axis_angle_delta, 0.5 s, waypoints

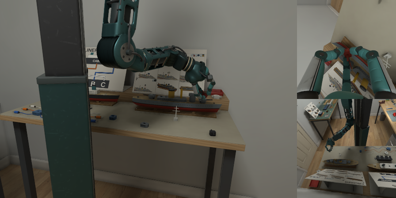R 420 109 136, 55 17 -82, -77 49 -41, 16, tips 0 -15 152, 15 9 152, -14 8 152. Base. Camera -54 -598 322, 28 92 -26, 96 -29 2

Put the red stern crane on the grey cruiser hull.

position: -10.8 16.0 2.4; rotation: 0.47 0.08 0.88 22.0; gripper: 0.2; thumb: 0.0 1.3 -0.6; index: -1.6 -0.9 -0.9; middle: 1.7 -1.0 -1.0
base: 0.0 0.0 0.0
